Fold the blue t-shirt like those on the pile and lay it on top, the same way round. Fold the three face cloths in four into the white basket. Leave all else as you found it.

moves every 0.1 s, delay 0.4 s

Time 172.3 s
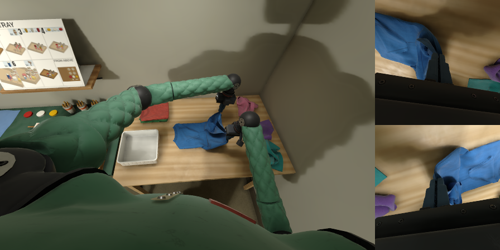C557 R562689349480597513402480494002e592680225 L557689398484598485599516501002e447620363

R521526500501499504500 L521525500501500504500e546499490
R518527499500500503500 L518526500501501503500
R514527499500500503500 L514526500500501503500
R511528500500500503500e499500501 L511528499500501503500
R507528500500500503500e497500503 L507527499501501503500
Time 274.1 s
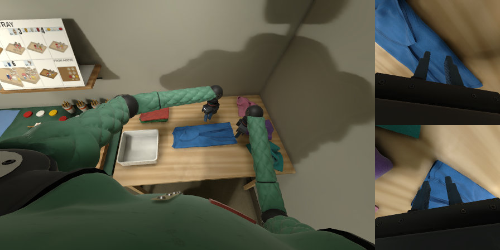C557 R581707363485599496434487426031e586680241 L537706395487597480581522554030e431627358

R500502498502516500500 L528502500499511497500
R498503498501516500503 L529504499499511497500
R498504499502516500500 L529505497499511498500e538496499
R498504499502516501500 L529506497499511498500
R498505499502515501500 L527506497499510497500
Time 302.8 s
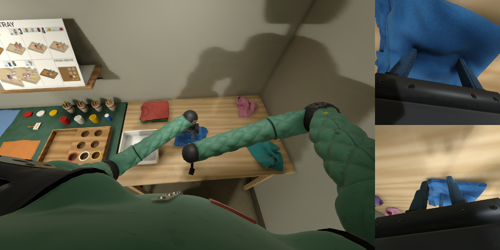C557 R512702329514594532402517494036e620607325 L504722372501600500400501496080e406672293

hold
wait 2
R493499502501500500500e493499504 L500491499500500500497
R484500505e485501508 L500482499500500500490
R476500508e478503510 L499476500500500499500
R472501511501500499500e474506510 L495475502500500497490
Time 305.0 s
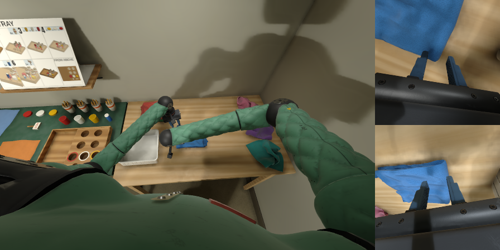C557 R485710352517592534402520496036e592612334 L481709385523597494403522487038e389666290

R504499499 L504498500 B499503500
R505499499 L505498499 B499504500
R506499500 L506499499 B498506500
R508499500 L508499500 B497507500
R508498500 L509498500 B497507500
R510498500e506494501 L510498500 B497508500
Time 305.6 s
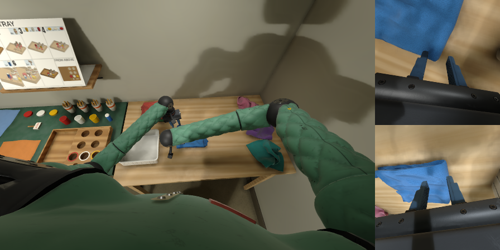C557 R486709353517592534402520496036e593612334 L482709385523597494403522487038e390667290

R511499500e507495500 L511499500 B497510500
R512499501e508497499 L512499500 B496511500
R512499500 L512499500 B496512500
R513498500 L512498501 B496513500
R514498500 L514498501 B495513500
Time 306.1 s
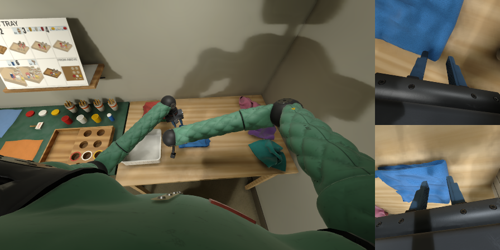C557 R490710353517592534402520496036e597610334 L486709385523597494403522487038e393667292

R514499501 L515498500 B495513500
R516499500 L516498500 B495514500
R516499500e511494498 L515499501 B495515500
R516499501 L516499501 B494515500
R516498502 L516498501 B494515500
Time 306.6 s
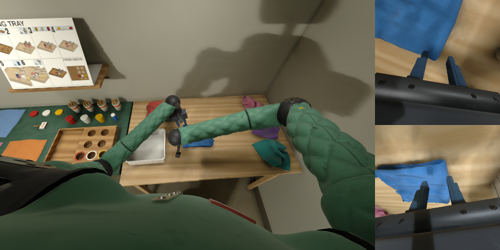C557 R497709354517592534402520496036e603609332 L493709386523597494403522487038e399669294

R517498501 L517498501 B494516500
R516498501 L517498501 B495516500
R516499501 L517499500 B495516500
R517499501e512493498 L516499501 B494515500
R517499500 L515498502 B494515500
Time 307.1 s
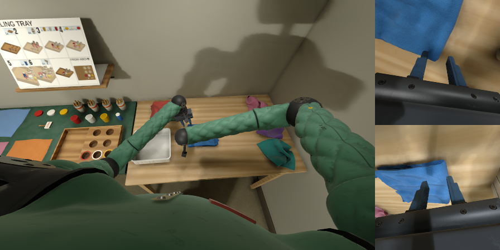C557 R505710355517592534402520496036e610606330 L502710387523597494403522487038e405670297

R516499500 L516497501 B495515500
R514499501 L515498500 B495514500
R514499501 L514500500 B495514500
R515498500 L515499500 B495514500
R513498500 L513498501 B495512500
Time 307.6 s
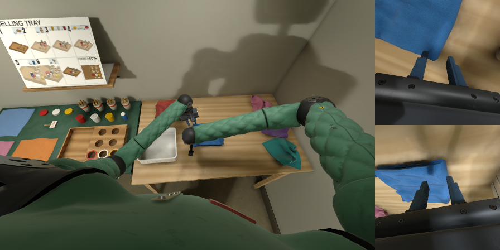C557 R514710356517592534402520496036e617604328 L510709388523597494403522487038e412670300

R513499501e508494498 L512498501 B496512500
R512499501 L512498500 B496511500
R510499501 L511499500 B496510500
R509499499 L510499500 B497509500
R509498499 L508498500 B497508500
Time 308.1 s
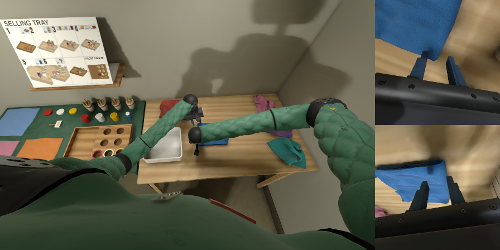C557 R522710357517592534402520496036e623601325 L518710389523597494403522487038e418671302

R508499500 L507498500 B497507500
R506499499 L506499499 B498506500
R505499499 L505499499 B499505500
R503499500 L504498500 B499503500
R502499500 B499502500
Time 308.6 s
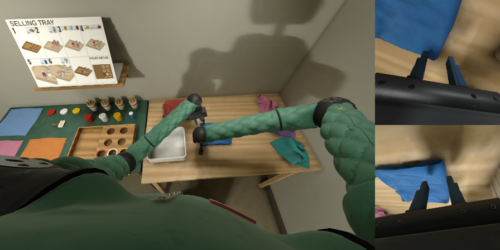C557 R527710357517592534402520496036e627600323 L523710390523597494403522487038e422671303

hold
hold
R499503500500502500503 L503503500500502500500
R498508501500505500500 L505508502500504500500
R498513501500507500500 L506512502500507501500
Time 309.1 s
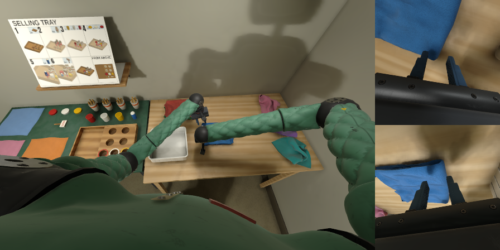C557 R529710358517592534402520496036e629600323 L525710390523597494403522487038e424671304

R498516502500507500500 L506516502500508501500
R499517501500504500500e491512499 L504518500
R499516499e493509500 L500518499
R500513498e495507499 L499514499
R500508498500500500495 L499510499501500500497
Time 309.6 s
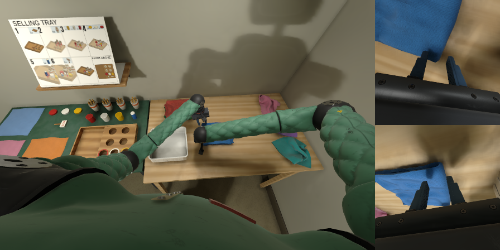C557 R528715359520592532402520503036e626605322 L527714391521597492402521495038e426670307

R501504499 L501505499
R501501499500500500491 L502502498500500500496
R502499500 L502499499
R502499500501500500494 L501500499500500500495
R502499500 L502500499
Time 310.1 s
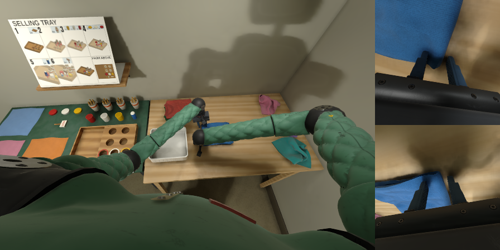C557 R528722359521593532402520506038e624609321 L528723391521597492402521497035e427670305

R502500499500500500496 L502499499500500500494
R502500499 L502499499
R502500499500500500494 L501500499500500501496
R503500499 L502500499
R503500499500500501496 L502500499500500500494
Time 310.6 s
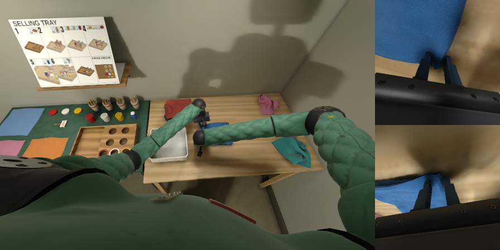C557 R529722359521592532402520506022e624609321 L529723391521597492402521497021e428670306

L502500499
R502500499500500500496 L502500499500500500495
R502500499 L503500499
R502500500
L502501499
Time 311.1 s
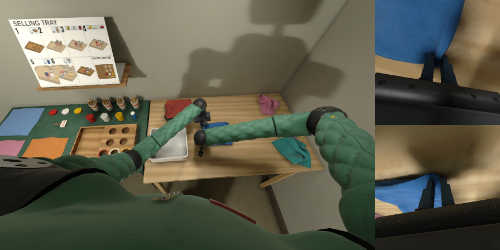C557 R530722359520592532402519506013e626608320 L530723391521597492402521497014e428670306

R501500499
hold
R500500499500500500495 L500500499500500500495
R500500499500500500495 L500500499500500500495
R500500499500500500495 L501501498500500500495
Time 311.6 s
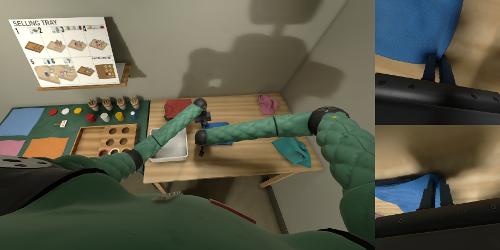C557 R531722359520592532402520506010e626608320 L531723392521597492402521497009e429670307

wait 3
R500501499500500500490
hold
hold
L500501499
hold
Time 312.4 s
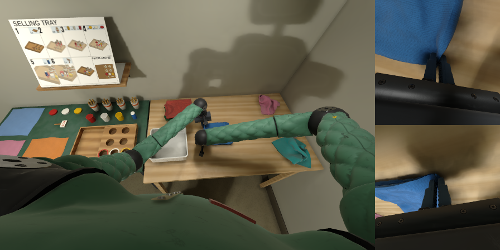C557 R531722359521592533402520506005e626608320 L531723391521597492402521497007e429670307

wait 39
R500495499500500501500 L501496499500500501500
R501490499500500502500 L501490499500500502500
R503484499499500502500e508489501 L502483499500501503500
R504478499499499503500e511485501 L503477499501501503500
R504475500500498503500e513484499 L504474499501500503500
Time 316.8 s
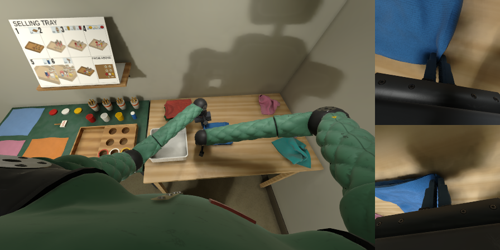C557 R531721359520592533402519506005e627608320 L531722391521597491402521497007e429670307

R505474499500498503500e514484498 L505473499500499503500
R507474500500499502500e515484497 L507473501500499502500
R508475501500499502500e515484497 L508474502501500502500
R509477501500498502500e515484496 L508476502501500503500
R509480502500498502500e514484496 L507479501
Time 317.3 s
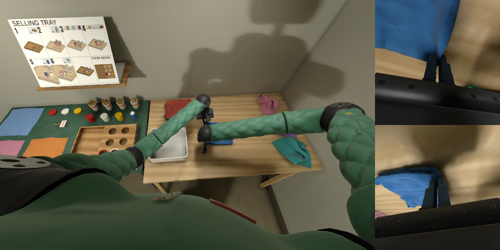C557 R533710359515594532401514503005e634600319 L533711391515598492401515497007e431668310

R507484501500499502500 L506483501500500502500
R504489500 L504489500500500502500
R501493500 L502493500
hold
hold
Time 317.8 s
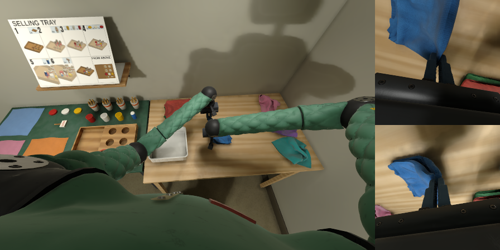C557 R538699360510594533401510501005e642592316 L537699392511599493401511497007e435666315

L499499499
hold
hold
R499499499
R498500499 L497499499
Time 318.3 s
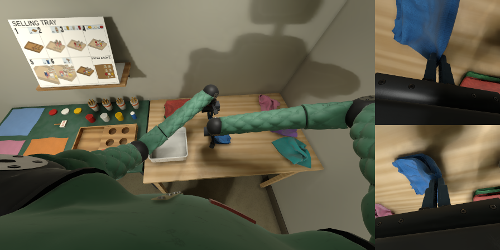C557 R538698360510594533401510501005e643591316 L537698392510599493401510497007e436665316

hold
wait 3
R502492500500499501500 L502493500
R506486501 L506486501501499501500
R509480502501499501500 L508479503501499502500
R509476503501498502500e513482495 L509475504500499502500
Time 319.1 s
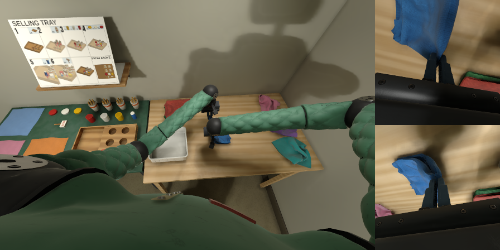C557 R538698360510594533401510501005e642591316 L537698392510599493401510497007e436666316

R510473506501498502500e514479495 L508472506500499502500
R508472508501498502500e512480496 L506471508501499502500
R505473509501498502500e511482496 L504472509501499502500
R502473510501498502500e509483497 L501472510500499503500
R500474510501498502500e506484499 L499474511500499503500
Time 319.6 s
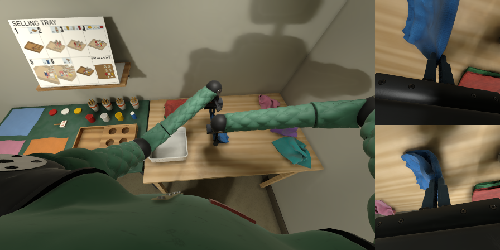C557 R542689362506594534400507499005e649583313 L541689394508599494400508495007e441662321

R498474511501498502500e504486500 L497474512501499502500e501481526
R495473515501498503500e501486503 L494474515502499502500e489472535
R491474517501498503500e498486505 L490474518502499503500e484466539
R488475520502497502500 L487475520501499503500e482463539
R487477522502497502500 L485476522501498503500e481462537
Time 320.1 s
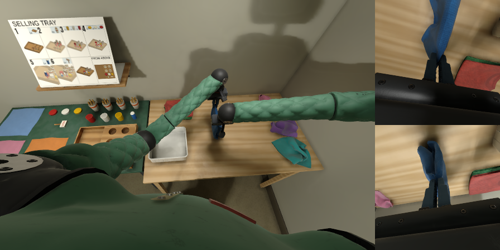C557 R545674368501593536400503495005e654573311 L543674400504600495400503494007e444656330

R486482521501498503500 L484481522502498502500e483466531
R486486521501498503500 L483486521502499502500e485469526
R485492519501498502500 L483492519501499502500e486472522
R483495519502498501500 L482495519501499502500e486473519
R481497519502499501500 L480497518e486475516
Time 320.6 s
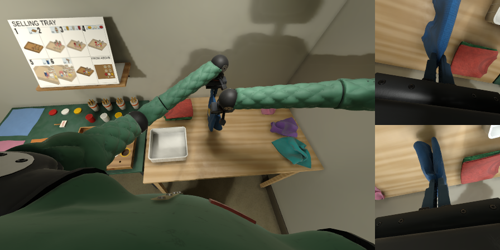C557 R540662379495592538400499491004e652566314 L537662411498600498400498491007e433637349

R479497518501499502500 L478497518501500501500e489481511
R477497517501499502500 L477497518502500501500
R475497517502499501500 L476497517502499502500
R474498517502499501500 L473496517
R473497517502499501500e474505518 L473497517501500501500
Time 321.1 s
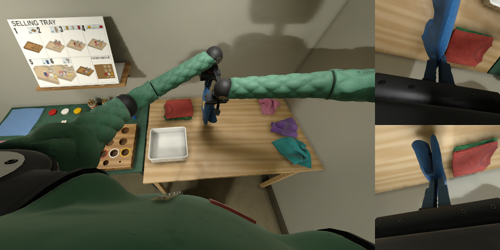C557 R531659390491591540401495488004e644566321 L527659422495600501401495490007e422625357

R474497516501499501500e473503518 L474498516501500501500
R476498513501499501500e477506514 L476498513501499502500
R481498509e482507510 L481498510
R487498506501499501500e485506508 L487499506501500501500
R494498502e492504504 L494498502
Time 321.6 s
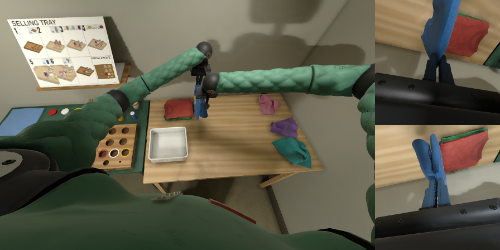C557 R518658400488590542401493486004e633568329 L514658432492600503401493489007e415621358

Re494503503
hold
hold
hold
hold
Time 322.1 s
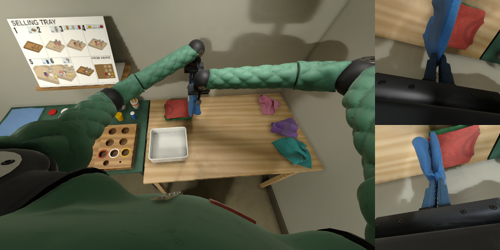C557 R511658404487590542401492485004e628569332 L507658436491600504401492488007e412620358

hold
R502498498 L502498498
L502498498
hold
hold
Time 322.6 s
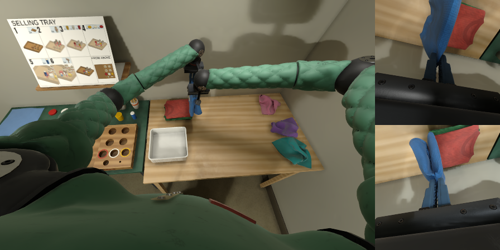C557 R510658404487590542401492485004e628569332 L507658437491600504401491488007e411620358

hold
hold
hold
hold
hold
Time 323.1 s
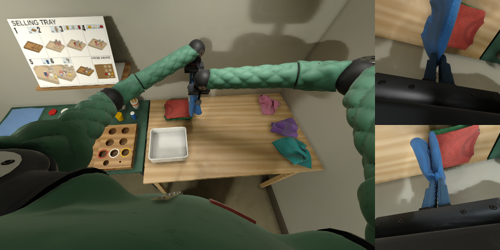C557 R511658404486590542401492485004e628569332 L507658436491600504401491488007e411620358

hold
hold
hold
hold
hold
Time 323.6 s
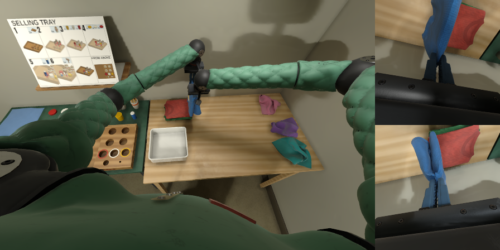C557 R511658404486590542401492485004e628569332 L507658436491600504401491488007e411620358

hold
hold
hold
hold
hold
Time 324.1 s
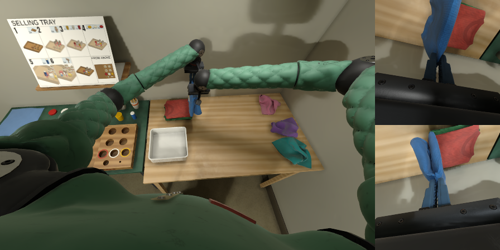C557 R511658404486590542401492485004e628569332 L507658436491600504401491488007e411620358

hold
hold
hold
hold
hold
hold
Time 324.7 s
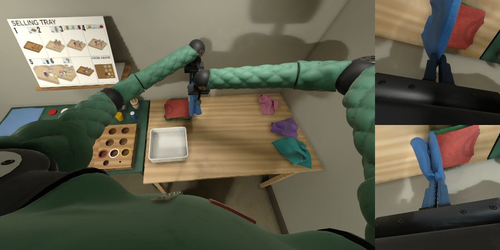C557 R511658404486590542401492485004e628569332 L507658436491600504401491488007e411620358

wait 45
R495498500500500501500 L495498500
R488498502 L488498502500500502500
R481498504501499502500 L481497505
R476497505501499502500 L477497506501500502500
R472497505500499503500e477506511 L473498506501499503500
R471498505500498503500e476506511 L471498505500499503500
R471498504501498503500e476508510 L470497504500500504500
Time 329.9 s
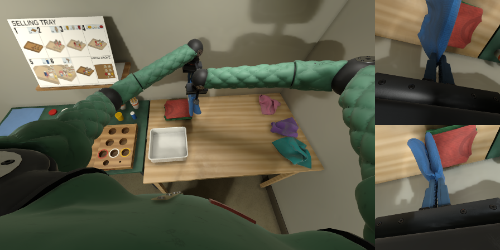C557 R506658406485589543402491484004e624571334 L502658438489599504401490488007e408619358

R472498503501499503500 L471497503501500504500
R471498501501499503500 L471498501501500503500e488493500
R471498500501499503500 L471499500500500503500e488493499
R470498499501498503500 L470498500500500503500e489495498
R470499499500498503500 L470498499500499503500e488496497
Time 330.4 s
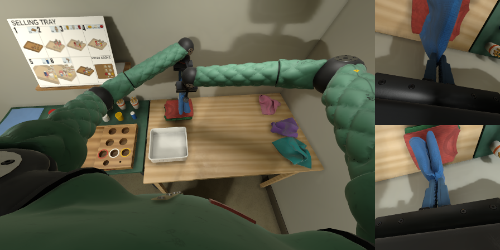C557 R490658409479588542403486482004e614573339 L486658441483598505402484488007e399616356

R470500499500499502500 L469499499500499503500
R470499497501499502500 L471500499501500503500
R471500497501499503500e474509506 L471500497501500504500
R472501496501498503500 L472501496500500504500
R475503495500498503500 L475503496500500503500
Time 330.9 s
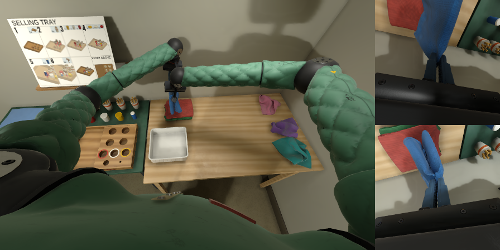C557 R473658410474587542404482479004e602577343 L469658442479598505403479487007e388613353

R479507496500499503500 L478506496500499503500
R483507496500499502500 L484506497
R489504497500499502500 L489505497500500502500
R495501498 L495502498
hold
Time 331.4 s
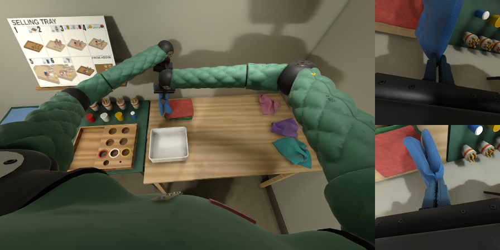C557 R459661409469585542405477477004e592582345 L455660441473596505404474487007e379612348

hold
hold
hold
hold
hold
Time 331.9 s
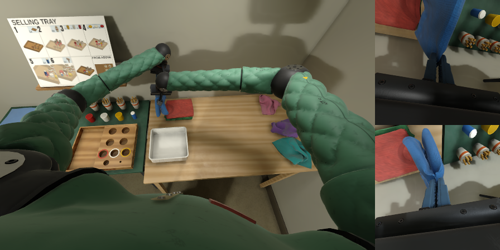C557 R455662408467585542406475476004e590584345 L452663441472596505405472487007e378612347

hold
hold
hold
hold
hold
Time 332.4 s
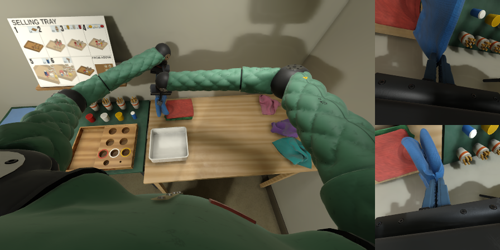C557 R455662408467585542406475476004e590584345 L451663441472596505405472487007e378612347

hold
hold
hold
hold
hold
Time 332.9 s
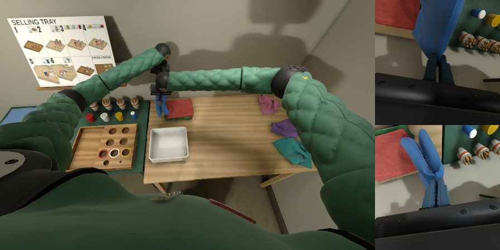C557 R455662408467585542406475476004e589584345 L452663441472596505405472487007e378612347

R501503498e493502501 L500502498
R501508498 L500507498500500501500
R501512498500499501500 L501512499500500502500
R502516498500499502500 L503516499500500502500
R507518500500499503500 L506518499500499503500
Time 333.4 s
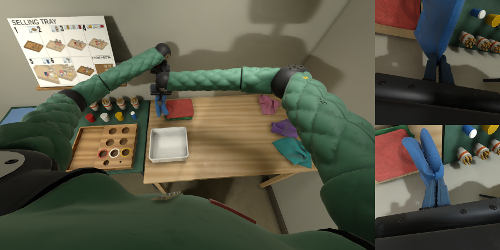C557 R455663408467585542406475476004e589584345 L451663441472596505405472487007e378612347

R512517500500498503500 L511517500500499504500e521505509
R516513500500498503500 L517513500500500503500
R519508500500499503500e510505496 L518507501500500503500
R520507500500499502500 L521506501500500503500
R522506501500499502500 L522505501
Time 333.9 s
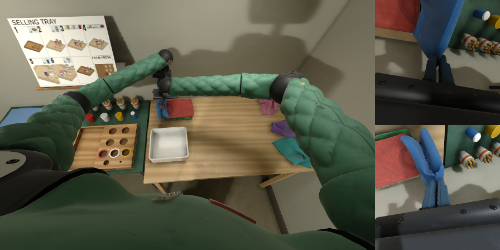C557 R458673409463584541407472474004e592591342 L454673441467594505406468486007e383615348

R522506501499499502500 L522506501500500502500
R521506501500498502500 L520506501500500503500
R521507501500498502500e511502495 L522507501500500503500
R521507501500499502500e510500496 L521507501
R521507501500499502500 L521507501500500502500
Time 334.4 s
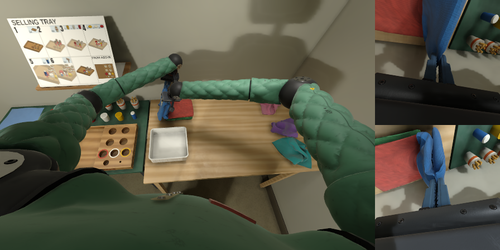C557 R468677410459582539409468473004e601593339 L464677442463593504408464486007e393618352

R520508500500499502500 L520507501500500503500
R520509500499499503500 L520508501500500503500
R518510500499499503500 L519509501500499503500
R518512501500499502500 L517511501500499503500
R516512500500498502500 L517511500500500503500
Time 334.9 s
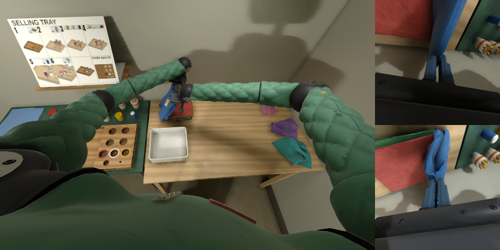C557 R479682411455581538411465471004e610594335 L475683443459591504410460486007e405620355

R516512499500498503500e503502498 L516512500
R514510499 L513510500500500502500
R510508499500499501500 L510508499500500502500
R506506498500499501500 L507505499500500502500
R504503498 L504502499
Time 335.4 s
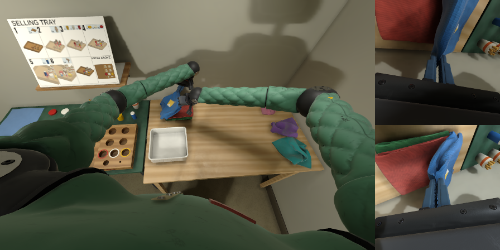C557 R488690412450579536414460469004e615596331 L484690445455589503412455486007e416622357

R501500498 L502499499
hold
R500498498
hold
hold
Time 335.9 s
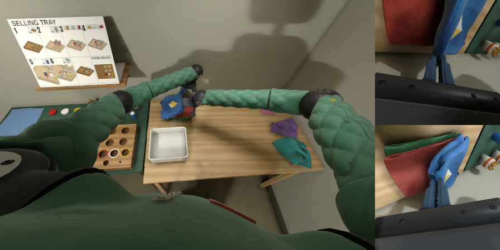C557 R491693413449578536415459468004e616597330 L488693445452588502413453486007e421623358

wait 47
R504501498500500501500 L504501499
R507504498 L507504499
R510508499500499501500 L511508500501500501500
R513510500 L513510500501500502500
R515513500501499501500 L515512500e532499505
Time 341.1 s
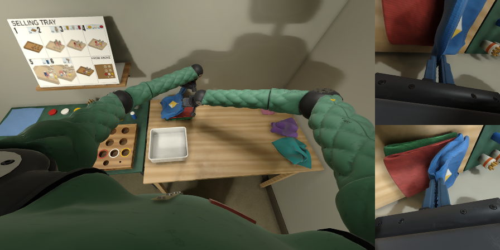C557 R491693413449578536415459468004e617597330 L488693445452588502413453486007e422623358

R514513499501499502500 L513512501501500502500
R513514499e497504500 L514513501
R513514499501500501500e496503501 L514513500501500502500
R512515498501499502500e496504500 L514514500
R512515498 L513514500501499502500
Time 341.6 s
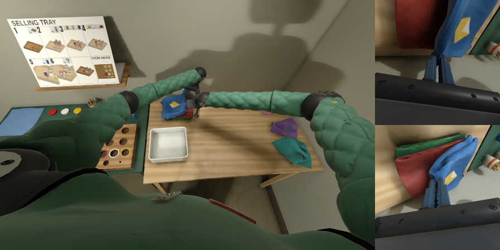C557 R498699414447577536416458466004e619599328 L494699446451587503414452486007e431624358

R511513498500499502500 L511513500
R510512497 L510512500501500502500
R507508498501499501500 L507509500
R504506498 L506505499
L502503499
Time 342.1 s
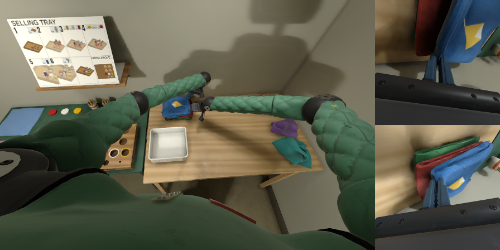C557 R504708414444575536418455465004e620601326 L501708447448585504416449484007e443625358

hold
R502504498 L501502499500500500500
hold
hold
hold
